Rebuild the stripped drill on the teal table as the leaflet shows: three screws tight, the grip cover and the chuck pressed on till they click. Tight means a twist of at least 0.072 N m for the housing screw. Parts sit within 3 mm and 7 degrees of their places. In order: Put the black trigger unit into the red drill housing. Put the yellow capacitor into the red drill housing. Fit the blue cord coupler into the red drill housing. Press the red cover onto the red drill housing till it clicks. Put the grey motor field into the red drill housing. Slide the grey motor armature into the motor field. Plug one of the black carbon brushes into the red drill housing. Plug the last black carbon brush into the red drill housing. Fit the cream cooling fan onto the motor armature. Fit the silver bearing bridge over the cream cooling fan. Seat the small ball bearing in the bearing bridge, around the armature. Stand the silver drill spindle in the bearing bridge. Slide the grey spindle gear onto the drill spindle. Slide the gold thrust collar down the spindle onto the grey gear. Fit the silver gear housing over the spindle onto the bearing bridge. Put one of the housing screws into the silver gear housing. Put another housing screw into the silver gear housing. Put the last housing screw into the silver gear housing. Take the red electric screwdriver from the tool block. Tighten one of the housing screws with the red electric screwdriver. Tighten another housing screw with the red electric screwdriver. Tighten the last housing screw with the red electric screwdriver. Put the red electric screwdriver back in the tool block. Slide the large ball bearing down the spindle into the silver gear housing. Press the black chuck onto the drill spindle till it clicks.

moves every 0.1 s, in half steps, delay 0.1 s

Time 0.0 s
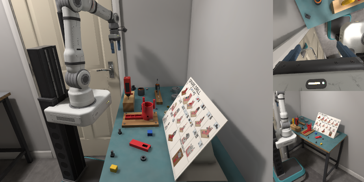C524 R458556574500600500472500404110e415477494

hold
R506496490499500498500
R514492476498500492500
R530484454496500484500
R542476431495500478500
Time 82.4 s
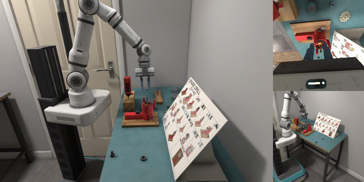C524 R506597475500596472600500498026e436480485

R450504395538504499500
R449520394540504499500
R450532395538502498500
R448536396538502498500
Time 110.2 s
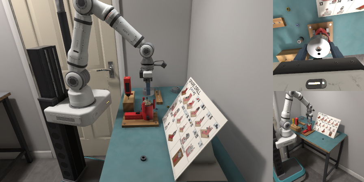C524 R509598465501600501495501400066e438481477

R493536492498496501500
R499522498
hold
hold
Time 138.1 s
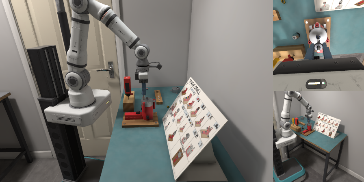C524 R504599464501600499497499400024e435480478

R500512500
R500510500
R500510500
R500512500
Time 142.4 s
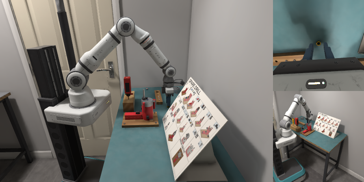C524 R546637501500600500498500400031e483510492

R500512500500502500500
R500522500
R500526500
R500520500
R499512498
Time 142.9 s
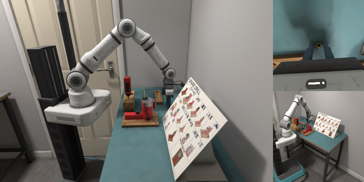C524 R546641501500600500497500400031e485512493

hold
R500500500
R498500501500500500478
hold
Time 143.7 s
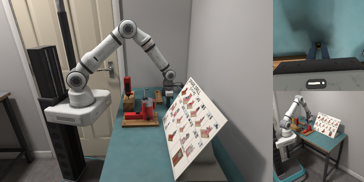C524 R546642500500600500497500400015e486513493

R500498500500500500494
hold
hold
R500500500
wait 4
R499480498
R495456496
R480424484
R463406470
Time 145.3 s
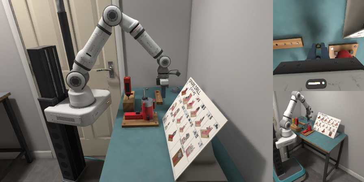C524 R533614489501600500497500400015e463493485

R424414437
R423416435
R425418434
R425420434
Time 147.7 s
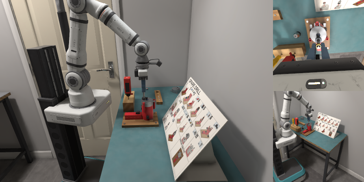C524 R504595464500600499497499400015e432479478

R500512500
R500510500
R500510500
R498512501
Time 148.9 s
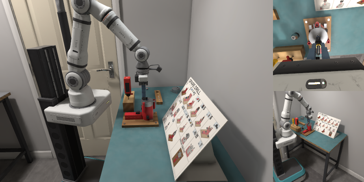C524 R504602464500600499497499400015e437480477

R500510500
hold
R500500500500500500514
R498500501500500500511
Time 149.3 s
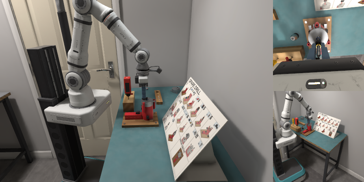C524 R504603464500600499497499400015e438481477

hold
R500500500
hold
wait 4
R500482500
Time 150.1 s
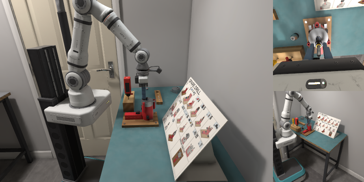C524 R504603464500600499497499400026e438481477

R500464500
R500440500
R502428504500498500500
R511438517500486500500
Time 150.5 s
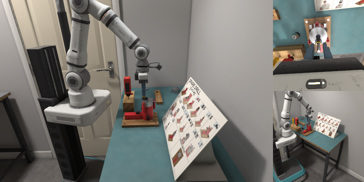C524 R504593464500600499498499400026e431479478

R524460535500472500500
R543490558501456502500
R555512575501444502540
R559526584502438499540
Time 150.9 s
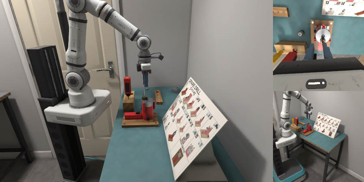C524 R510588472500600499520499402026e434480481

R559530586502436499540
R558530585502434499540
R560532585502434499536
R560532585502436499500
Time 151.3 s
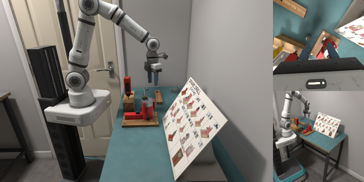C524 R522594490500600500562500421059e447484486

R558532585500436500500
R558530585500436500500
R559530584502436499500
R560530585502436499500
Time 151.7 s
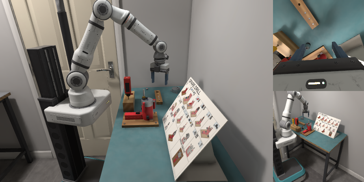C524 R534600507499600499590500456081e460491494

R560532585502436499500
R559532584502436499500
R559532584502436499500
R559530584502436499500
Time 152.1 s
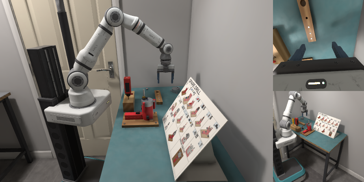C524 R546607525499600500600501501081e472502503

R558530585502436499500
R559530584502436499500
R559530584501436497500
R560532585501436497500
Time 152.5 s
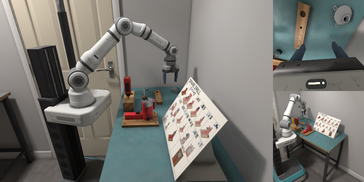C524 R559613542499600500589501545081e482516513

R558534585502438499500
R556540581502440499500
R551546572502444499500
R537550551502460499500
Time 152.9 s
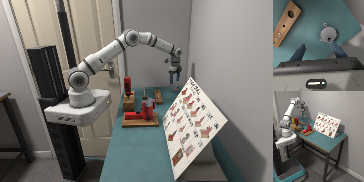C524 R570620559500600500561500579081e491536522

R520548528500480500500
R508530510
R502510504501498497500
R500500500
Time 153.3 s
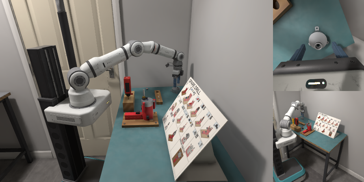C524 R574628565499600500550501587081e494545525

R499498498
R499502498
R496514500
R492526498
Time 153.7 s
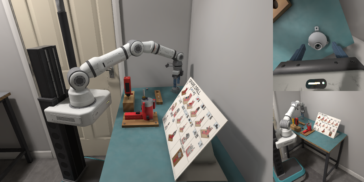C524 R574629564500600500549500587081e494544525

R493540499500498500500
R496544500
R498538501
R500524500
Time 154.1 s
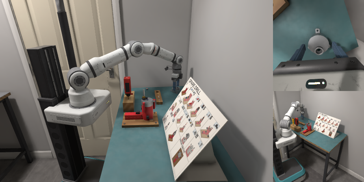C524 R573637564500600500549500587081e495547525

R500512500
hold
hold
R500498500500500500471
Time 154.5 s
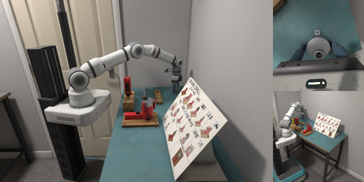C524 R573639564500600500549500587081e495548525

hold
hold
hold
hold
hold
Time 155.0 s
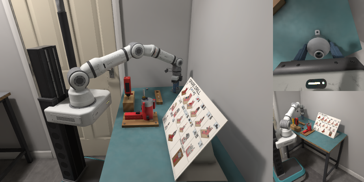C524 R573639564500600500549500587066e495548525

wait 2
R497480495500504500500
R492458489500508500500
R478440469500524500500
R464438447500542500500
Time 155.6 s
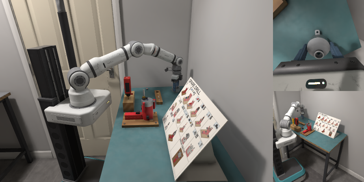C524 R572634563500600500552500585065e493540523

R453442427500554500500
R449448419498558501500
R446454418499560503500
R446458418499562503500
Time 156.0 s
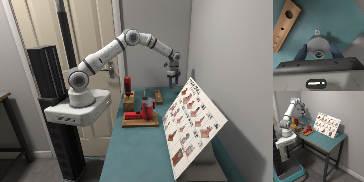C524 R561622546501600500583499555065e485520514

R446458418500562500500
R446456418498562501500
R447456420498562501500
R449458419499562503500
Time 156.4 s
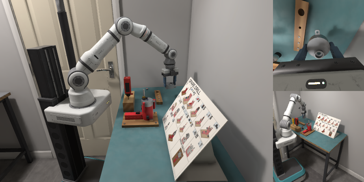C524 R551614531501600500598499519065e475505505

R449458419501562502500
R447456420500562500500
R446456418498562501500
R446458418498560501500
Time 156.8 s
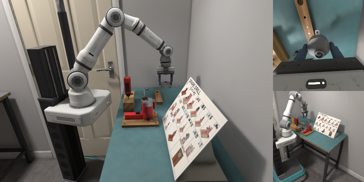C524 R539605513501600500595499470065e464494495

R449458419501560502500
R449458419500562500500
R449456419498562501500
R449456419498560501500
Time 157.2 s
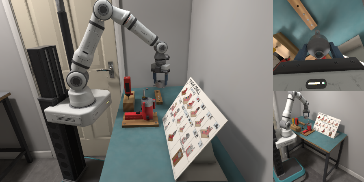C524 R529596496501600500574500432065e451486487

R449458419501560502500
R446458418500562500500
R447458420498562501500
R447458420498562501500
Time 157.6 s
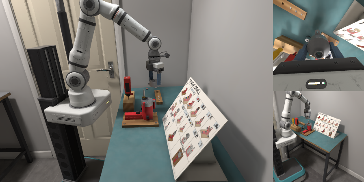C524 R518588479501600500538500407065e438481482

R451466422498558501500
R455480426500554500500
R467506448500540500500
R481530469498524501500
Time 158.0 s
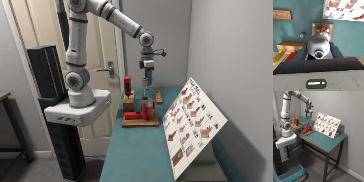C524 R509584466502600500504500400065e429478479

R493542488
R498540496
R499524498500500500500
hold
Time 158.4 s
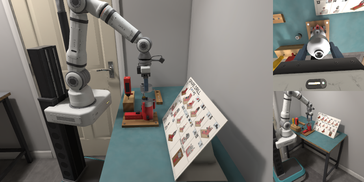C524 R508592463501600499497499400065e433479478

hold
hold
R501500502
R505504502
R505508502500498500500
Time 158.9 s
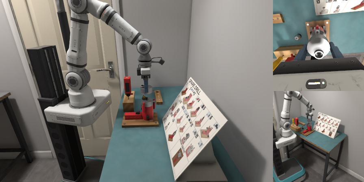C524 R508592463501600499497500400065e433479478

R503510501
R500512500
R500512500
R500512500
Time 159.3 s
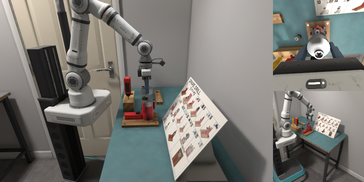C524 R508594463501600499498500400065e435480478

R500510500
R498510501
R500510500
R500512500
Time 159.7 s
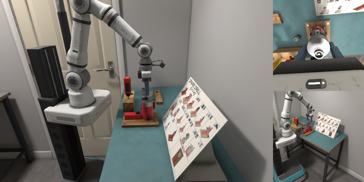C524 R508597464501600500498500400065e437480477

R500512500
R500512500
R500510500
R500510500
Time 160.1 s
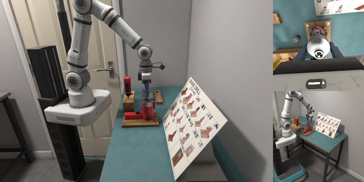C524 R509599463501600500498500400065e438481477

R500510500
R500512500
R500512500
R497512499
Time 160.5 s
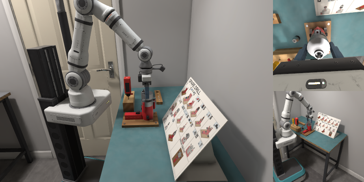C524 R509602463501600500498500400065e440481477

R497510499
R500510500
R500508500
R500504500500500500514
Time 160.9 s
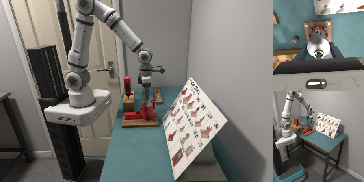C524 R508604463501600500498500400065e442482476

R500500500500500500511
hold
hold
R500500500
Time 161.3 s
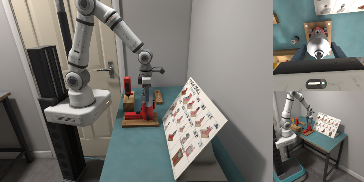C524 R509605463501600500498500400076e442482476

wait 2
R500484500
R500464500
R500438500
R499428503
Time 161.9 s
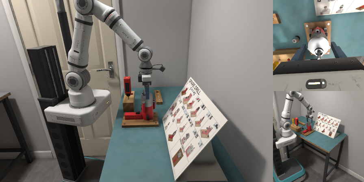C524 R509596463501600500498500400076e437481477

R505438513500492500500
R512462530501480502500
R521496555501464502500
R529524573500450500460
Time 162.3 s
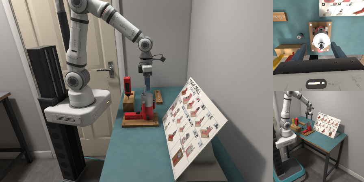C524 R511590471500600500516500401076e434479479

R531544586500442500460
R533550589500440500460
R533554589500440500500
R533554589502440499460
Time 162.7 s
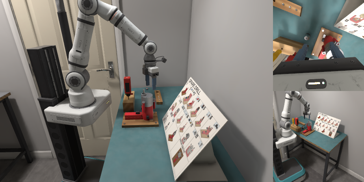C524 R517599487500600499551499414059e444483484

R533554589502440499461
R535552588502440499500
R533552589502440499500
R534554591502440499500
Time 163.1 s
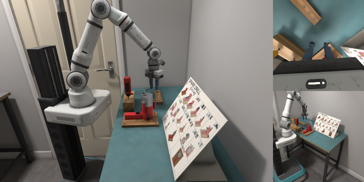C524 R525611508500600500585500447020e456489492

R533554589500442500500
R534556586500442500500
R532560583502444499500
R527566574502450499500
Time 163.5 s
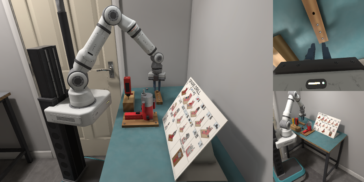C524 R531623525500600500599500485020e468498502

R519562551502466499500
R510552526502482499500
R504530507
hold
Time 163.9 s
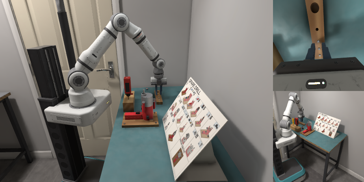C524 R533632531500600500600500497020e475505508

R500500500500500500500
hold
hold
R500510500
R500520500499500498500
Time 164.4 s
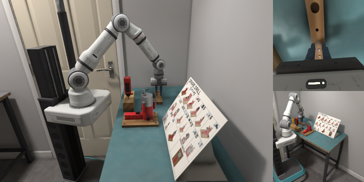C524 R533634531500600500600500497020e475506508

R500522500
R498516501
hold
R500502500
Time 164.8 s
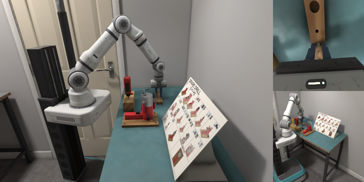C524 R533637531501600500600499497020e477507509

hold
R500500500500500500480
hold
hold
hold
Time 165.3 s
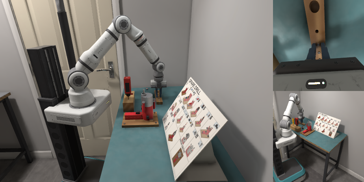C524 R533637531501600500600499497008e477507509

hold
hold
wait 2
R500484500
R498468496
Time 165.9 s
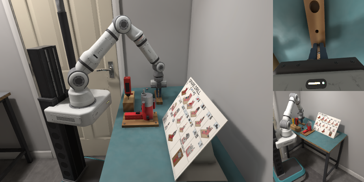C524 R534635531501600500600499497008e476507509

R493446483500504500500
R485432465500508500500
R476422440500512500500
R467422420500514500500
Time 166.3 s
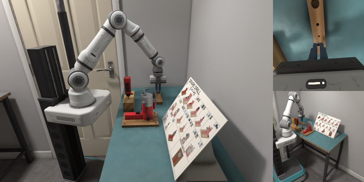C524 R531623524501600500600499492008e468498503

R462426409500518500500
R460430406499518503500
R462432405499520503500
R462432405498520501500
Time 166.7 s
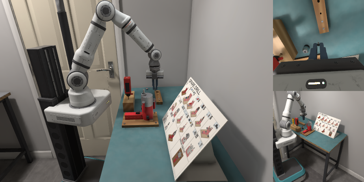C524 R522606503501600500597499478008e455488492

R461432403500520500500
R461432403500518500500
R461432403498518501500
R461434403498518501500
